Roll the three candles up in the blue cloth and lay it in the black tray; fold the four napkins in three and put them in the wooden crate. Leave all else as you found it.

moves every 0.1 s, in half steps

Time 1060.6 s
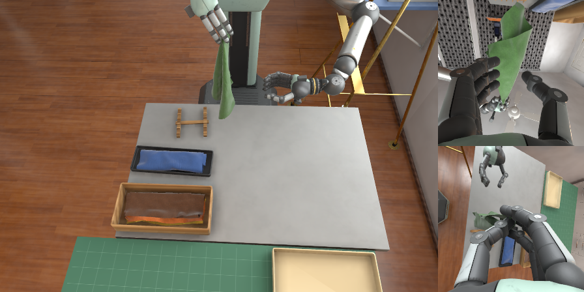C558 R498665456550579465511453412000t500497644i523492643m500511650r477495643e422637539 L537722453400505500500500400037t500528645i523474647m500473647r477473647e638704531

R498498500513522491500
R498498502513522489500
R498496502513520489500
R496496502513520491500
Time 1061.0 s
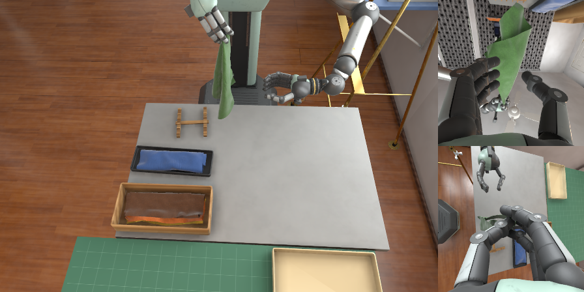C558 R498665455551578465492464407000t500497644i523492643m500511650r477495643e422638538 L537722453400505500500500400037t500528645i523474647m500473647r477473647e638704531

R498498500513522491500
R500498500513522491500
R498498502513520491500
R498496502513520491500
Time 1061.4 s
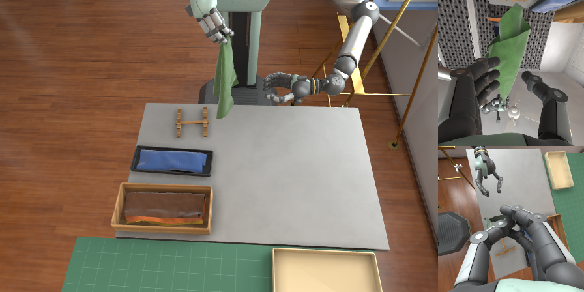C558 R498665455551579465477473407000t500497644i523492643m500511650r477495643e423639537 L537722453400505500500500400037t500528645i523474647m500473647r477473647e638704531

R498498502511520491500
R498498502509518493500e504498498
R498498502509514493500
R500496502506510496500
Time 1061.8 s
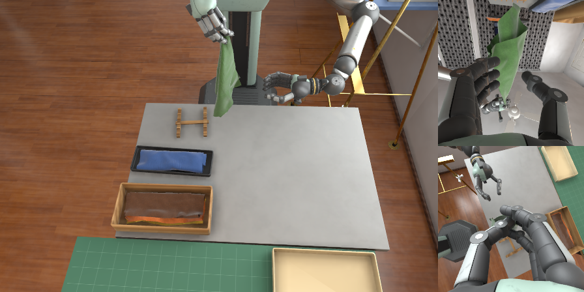C558 R498664455551579465462483409000t500498644i523492643m500511650r477495643e423639536 L537722453400505500500500400037t500528645i523474647m500473647r477473647e638704531

hold
hold
hold
hold
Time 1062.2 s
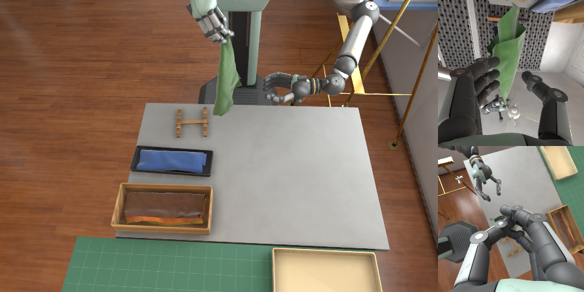C558 R498664454550579464461484409000t500498644i523492643m500511650r477495643e423639536 L537722453400505500500500400037t500528645i523474647m500473647r477473647e638704531

hold
hold
hold
hold
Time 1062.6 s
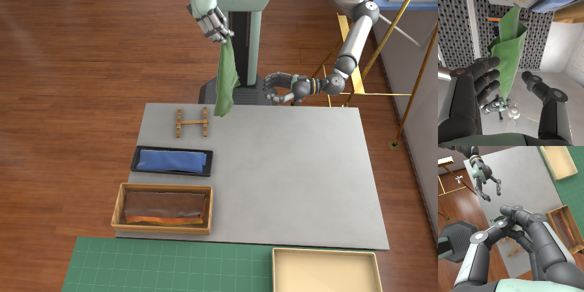C558 R498664454550579464461484409000t500498644i523492643m500511650r477495643e423639536 L537722453400505500500500400037t500528645i523474647m500473647r477473647e638704531

hold
hold
hold
hold
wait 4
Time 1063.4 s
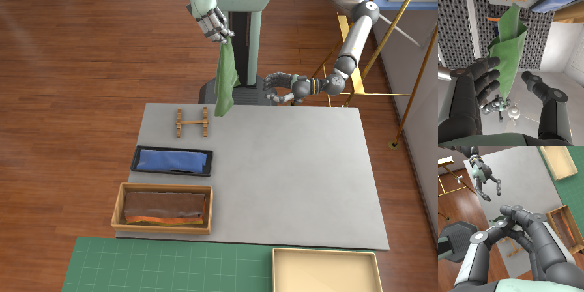C558 R498664454550579464461484409000t500498644i523492643m500511650r477495643e423639536 L537722453400505500500500400037t500528645i523474647m500473647r477473647e638704531

hold
hold
hold
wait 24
L494496506504502500500i500501500m500501500r500501500
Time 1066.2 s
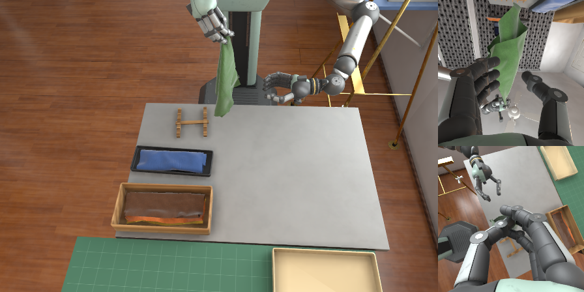C558 R498664454550579464461484409000t500498644i523492643m500511650r477495643e423639536 L537722453400505500500500400037t500528645i523474647m500473647r477473647e638704531

L489496511508504501500t500499500m500502500r500502500
L481494518512506503500i500501500
L476496522516508503500t500498500i500502500r500502500
L472492526518510505500m500501500
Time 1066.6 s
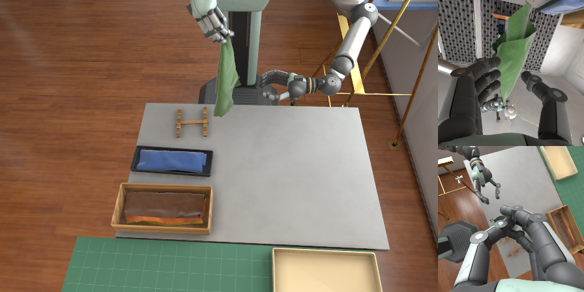C558 R498664454550579464461484409000t500498644i523492643m500511650r477495643e423639536 L533722457400503505495510401034t500526645i523475647m500475647r477475647e637705530

L470492528520512504500t500498500i500502500m500501500
L468494529522512504500m500501500r500501500
L468492527520512504500i500501500m500501500r500501500
L468492525516510503500t500499500i500501500m500502500r500501500
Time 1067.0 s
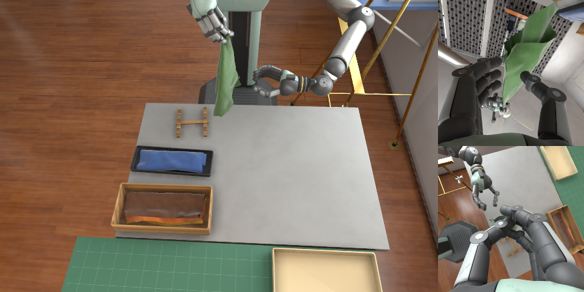C558 R498664454550579464461484409000t500498644i523492643m500511650r477495643e423639536 L527720462401499513487524404031t500525645i523477647m500476646r477476647e634708528

L468494521510506501500i500501500r500501500
L467494519r500501500
L469494517t500499500
L477494512
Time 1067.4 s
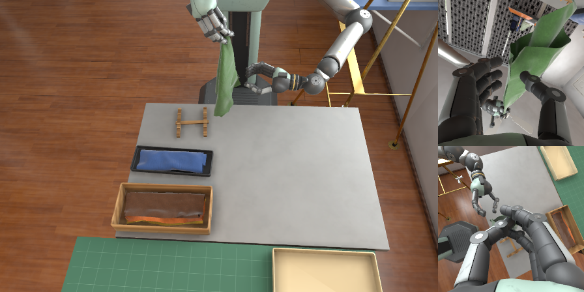C558 R498664455550579464461484409000t500498644i523492643m500511650r477495643e423639536 L520719466401497516484528405029t500524645i523477647m500478646r477477647e632709527

L485496509
L491498507
hold
hold
R498500504 L500498502
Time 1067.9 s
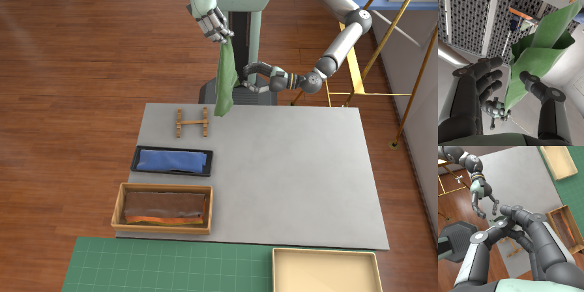C558 R498664454550579464461484409000t500498644i523492643m500511650r477495643e423639536 L518719466401497516484528405028t500524645i523477647m500478646r477477647e632710527

hold
hold
hold
L496498502
L492498503
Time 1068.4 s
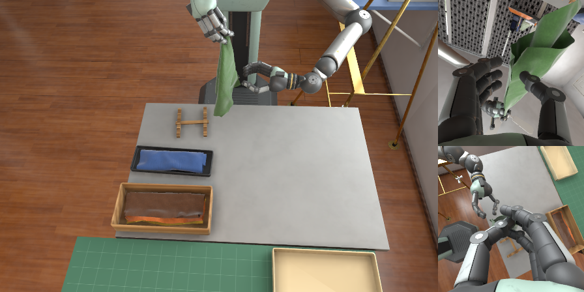C558 R498664455550579464461484409000t500498644i523492643m500511650r477495643e423639536 L518719466401497516484528405028t500524645i523477647m500478646r477477647e632710527

L488498505
L486498505
L482498505
L480498506
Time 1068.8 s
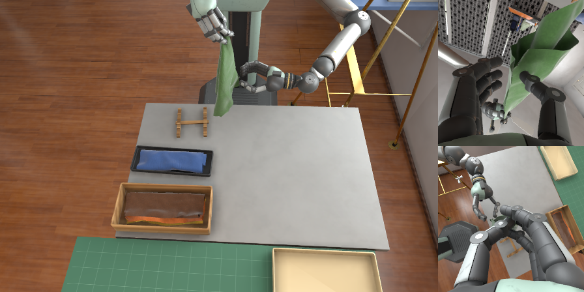C558 R498664455550579464461484409000t500498644i523492643m500511650r477495643e423639536 L516719467401497516484528405028t500524645i523477647m500478646r477477647e630710526

L482498505
L482498505
L482498505
L482498505
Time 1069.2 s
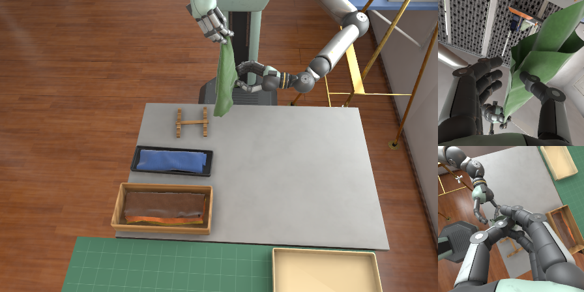C558 R498664455550579464461484409000t500498644i523492643m500511650r477495643e423639536 L512719467401497516484528405028t500524645i523477647m500478646r477477647e629711525

L482496505
L484496505
L488498503
L492498503
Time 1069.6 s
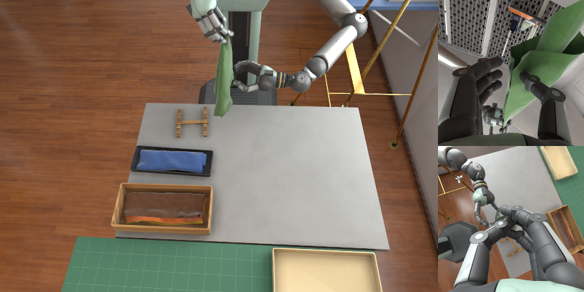C558 R498664455550579464461484409000t500498644i523492643m500511650r477495643e423639536 L509719468401497516484528405028t500524645i523477647m500478646r477477647e627712524

hold
hold
hold
hold
hold
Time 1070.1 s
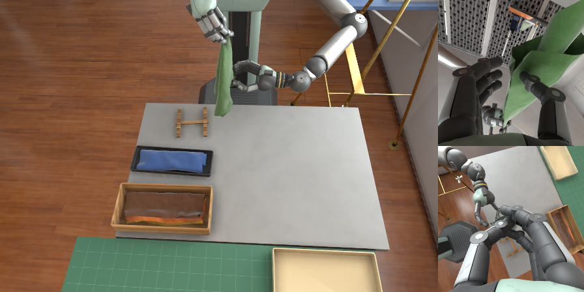C558 R498664455550579464461484409000t500498644i523492643m500511650r477495643e423639536 L508718468401497516484528405028t500524645i523477647m500478646r477477647e627712524

L498500502
hold
hold
hold
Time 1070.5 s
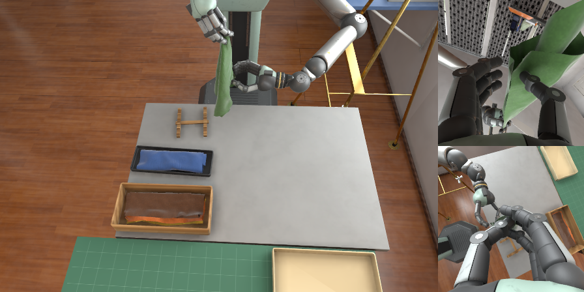C558 R498664455550579464461484409000t500498644i523492643m500511650r477495643e423639536 L508719468401497516484528405028t500524645i523477647m500478646r477477647e627712524

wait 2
Lt500501500m500499500
hold
L498498500t500503500i500498500m500498500r500498500
Lm500498500
L496500498i500498500m500498500r500497500
Lt500503500i500497500m500497500r500497500
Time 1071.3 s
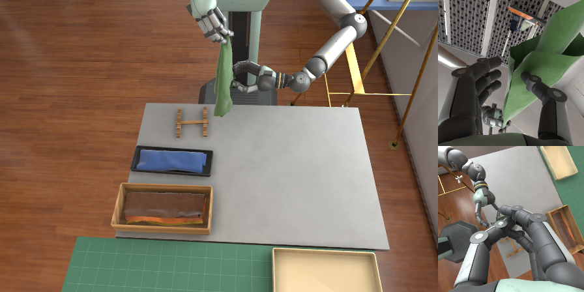C558 R498664455550579464461484409000t500498644i523492643m500511650r477495643e423639536 L508719467401497516484528405033t500526645i523476647m500475646r477476647e626712523

L498500498t500502500m500498500
L498500498t500504500i500496500m500496500r500496500
L496500498t500502500i500498500m500498500r500498500
L496500498500500502500t500504500i500496500m500496500r500496500
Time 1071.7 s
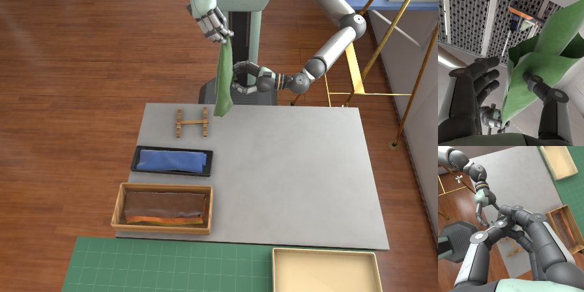C558 R498664455550579464461484409000t500498644i523492643m500511650r477495643e423639536 L507719467401497516484528405040t500529645i523472647m500472647r477472647e626712523

L498500498t500502500i500498500m500498500r500498500
Lt500504500i500496500m500496500r500496500
hold
L498498502m500498500r500498500
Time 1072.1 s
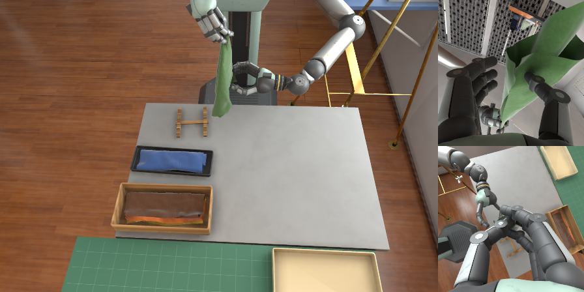C558 R498664455550579464461484409000t500498644i523492643m500511650r477495643e423639536 L507719466401496516484528405045t500532645i523469647m500469647r477469647e625712522

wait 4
Lt500499500i500501500r500501500
Lt500496500i500504500m500504500r500504500
Lt500494500i500505500m500505500r500505500
L498498502i500505500m500505500r500505500
Lt500494500i500505500m500505500r500505500
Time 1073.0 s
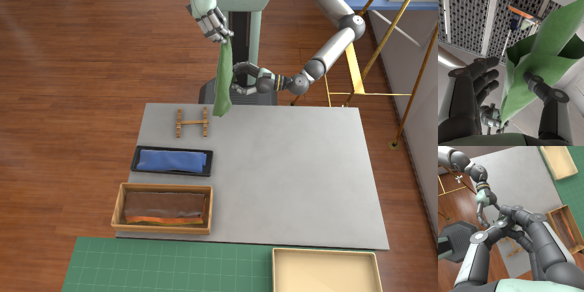C558 R498664455550579464461484409000t500498644i523492643m500511650r477495643e423639536 L507719466401496516484528405039t500529645i523472647m500472647r477472647e625712522

Lt500494500i500505500m500505500r500505500
Lt500494500i500505500m500505500r500505500
Lt500494500i500505500m500505500r500505500
Lt500494500i500505500m500505500r500505500
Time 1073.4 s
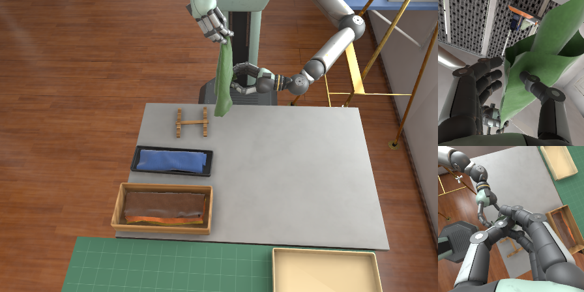C558 R498664455550579464461484409000t500498644i523492643m500511650r477495643e423639536 L507719466401496516484528405027t500523645i523478647m500478647r477478647e625712522

Lt500494500i500505500m500505500r500505500
Lt500494500i500505500m500505500r500505500
Lt500494500i500505500m500505500r500505500
Lt500494500i500505500m500505500r500505500
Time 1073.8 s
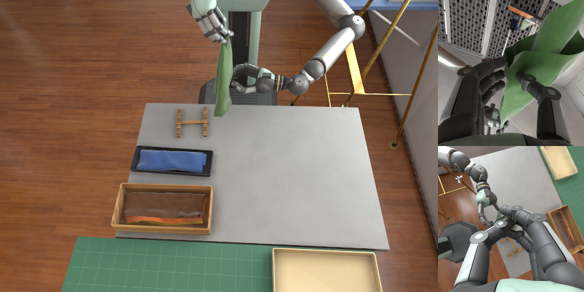C558 R498664455550579464461484409000t500498644i523492643m500511650r477495643e423639536 L507719466401496516484528405015t500516645i523484647m500484647r477484647e625712522

Lt500494500i500506500m500505500r500505500
Lt500494500i500506500m500505500r500505500
Lt500494500i500506500m500505500r500505500
Lt500494500i500506500m500505500r500505500
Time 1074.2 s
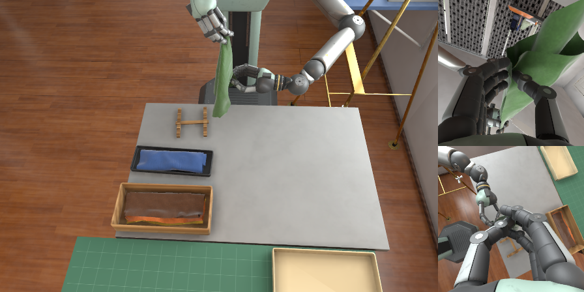C558 R498664455550579464461484409000t500498644i523492643m500511650r477495643e423639536 L507719466401496516484528405004t500511645i523489647m500489647r477489647e625712522

Lt500494500i500506500m500505500r500505500
Lt500494500i500506500m500506500r500506500
Lt500494499i500506499m500507499r500506499
Lt500497499m500503499r500506500
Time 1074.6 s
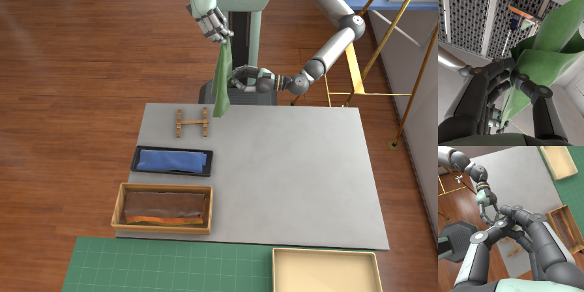C558 R498664455550579464461484409000t500498644i523492643m500511650r477495643e423639536 L507719466401496516484528405000t500507647i523497647m500490648r477496647e625712522

Lt500492496m500506497r500502499
Lt500485493i500505498m500510496r500504498
Lt500480490i500507497m500513495r500507496
Lt500480490i500507497m500514495
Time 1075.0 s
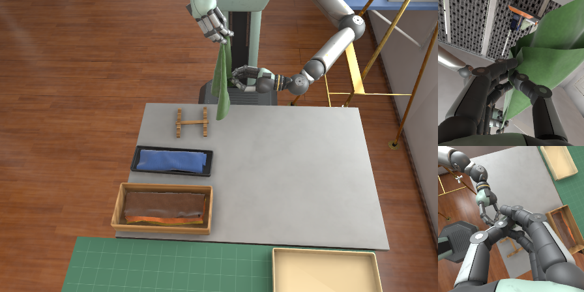C558 R498664455550579464461484409000t500498644i523492643m500511650r477495643e423639536 L507719466401496516484528405000t500505646i523502645m500489648r477500645e625712522

hold
L498500504
Lm500516494
L498500502
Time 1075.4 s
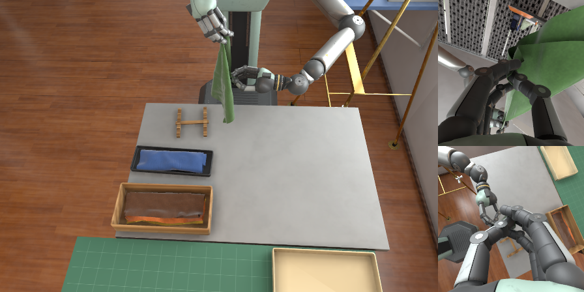C558 R498665455550579464461484409000t500498644i523492643m500511650r477495643e423639536 L506719466401496516484528405000t500503646i523506643m500488649r477502644e625712522

L496498502
hold
L498500504
L498500504
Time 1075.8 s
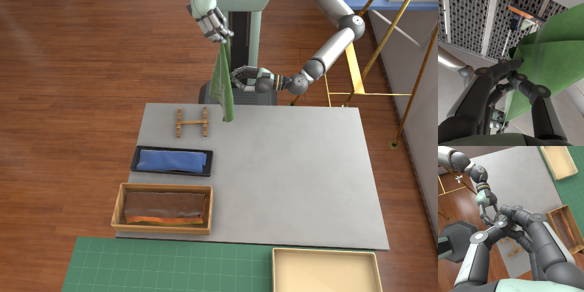C558 R498665455550579464461484409000t500498644i523492643m500511650r477495643e423639536 L506719466401496516484528405000t500503645i523507643m500488649r477502644e625712522

hold
hold
hold
hold
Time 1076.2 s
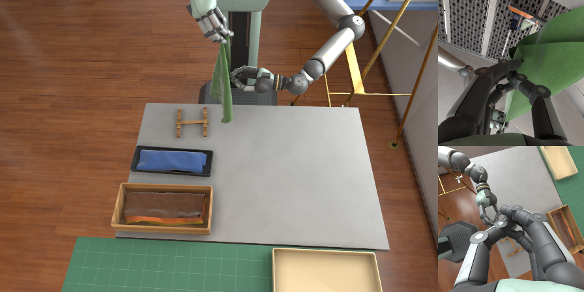C558 R498665455550579464461484409000t500498644i523492643m500511650r477495643e423639536 L506720466401496516484528405000t500503645i523507643m500488649r477502644e625713522

hold
hold
hold
hold
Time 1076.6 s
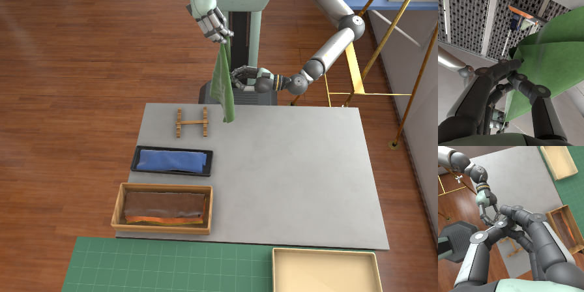C558 R498665455550579464461484409000t500498644i523492643m500511650r477495643e423639536 L506720466401496516484528405000t500503645i523507643m500488649r477502644e625713522

hold
hold
hold
R498498504498496502500 L502498502500500498500
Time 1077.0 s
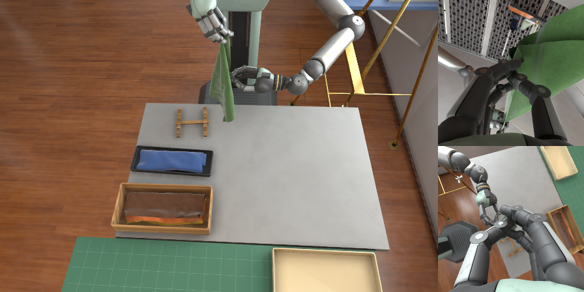C558 R498665455550579464461483409000t500498644i523492643m500511650r477495643e423639536 L506720466401497516484528405000t500503645i523507643m500488649r477502644e625713522

R496500504494490504500 L506496502498500494500
R496500506491486507500 L512496503495500492500
R494502506489482511500 L516494505495500492500
R495502508487478513500 L520494504495498490500
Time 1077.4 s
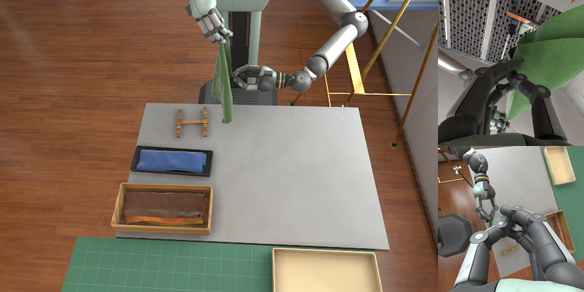C558 R497665455549580465474475407000t500498644i523492643m500511650r477495643e423638537 L509719467401502516486526405000t500503645i523507643m500488649r477502644e627709523

R495502508485474513500e499488512 L522492502493498491500
R493504509483474513500e495482518 L522492502493500489500
R491504509483474515500e497486514 L520494504493500489500
R493504509485474515500e500494506 L518492505493498489500
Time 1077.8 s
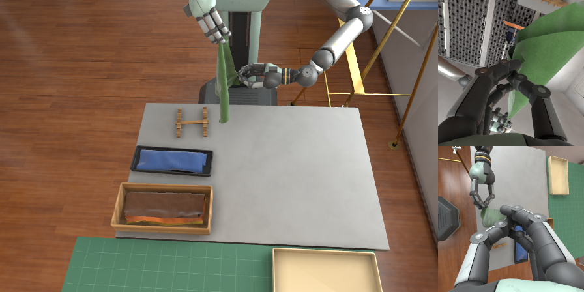C558 R496666457547581465496462408000t500498644i523492643m500511650r477495643e421635540 L514718467402511514488522403000t500503645i523507643m500487649r477503644e630704524

R495506508485472513500e500496504 L520492502493498489500
R494506506485474513500 L520492502493500489500
R495506508485474515500 L520490502493500489500
R495506508485472515500 L518490505493498489500
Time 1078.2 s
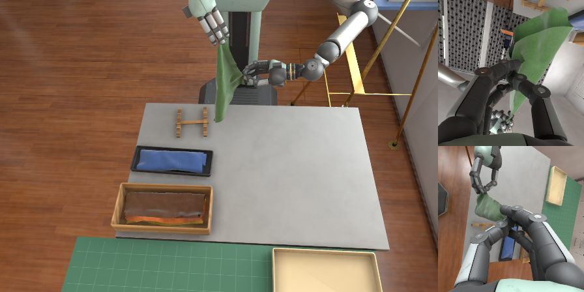C558 R495668458546582465519453414000t500498644i523492643m500511650r477495643e421634542 L518717467403520513491518402000t500503645i523507643m500487649r477503644e633699525

R495504508483472513500 L518492505493498489500
R495506508485474513500 L520490502493500489500
R495506508485474515500 L518490503493500489500e504470506
R495506508485472515500 L518490503493498489500
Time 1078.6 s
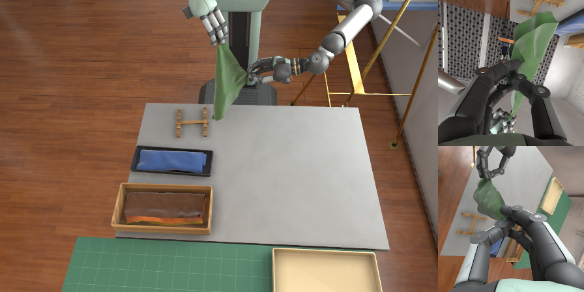C558 R494670459544583465541447426000t500498644i523492643m500511650r477495643e420633543 L522716467405529510493514401000t500502645i523507643m500487649r477503644e636693527

R495506508485472515500 L518490503493498489500
R495506508487472513500 L518490505493500489500m500518493
R497506508487474513500 L516490505493500489500
R497508508485474515500 L516490503493498489500
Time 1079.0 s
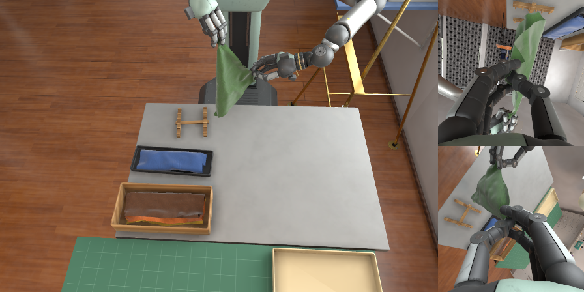C558 R493671460542584465560445442000t500498644i523492643m500511650r477495643e419632544 L526714467407537508495509401000t500502645i523507643m500487649r477503644e637688529

R497508508485472515500 L518490503493498489500
R497506508487472513500 L518488503493500491500
R497506508487472513500 L516488503495500490500
R497508508487472515500 L514488503495498488500
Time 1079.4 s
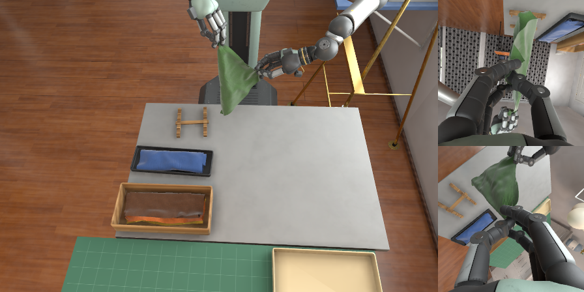C558 R493673461540584465577448463000t500498644i523492643m500511650r477495643e419631546 L530712467411544505497505400000t500501645i523507643m500486649r477503644e639684530

R497508508487472515500 L514488505493498489500
R497508508487472515500 L516490505493500489500
R497506508487474513500 L516490503493500489500
R498504506493484507500 L508492501
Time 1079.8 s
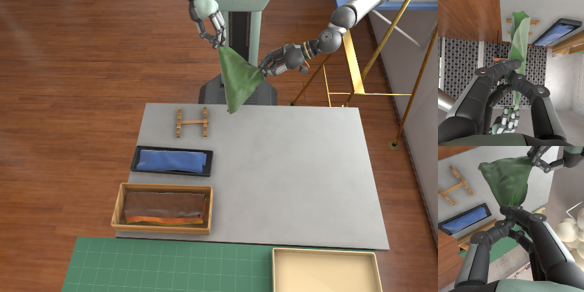C558 R492675462538585465587454483000t500498644i523492643m500511650r477495643e419630547 L534711467414552502497500400000t500501645i523507643m500486650r477503644e639680531

hold
R498498502500500500500
L500498502
hold
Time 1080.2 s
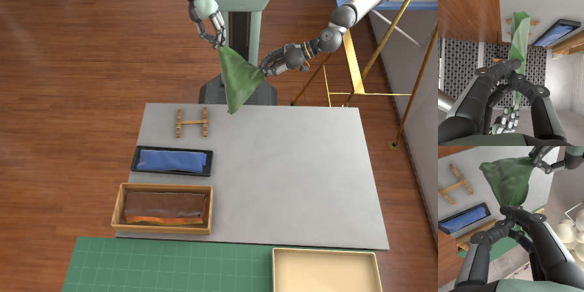C558 R492675462539585465587454484000t500498644i523492643m500511650r477495643e419630547 L534711467414552502497500400000t500501645i523507643m500486650r477503644e639680531

hold
hold
hold
hold
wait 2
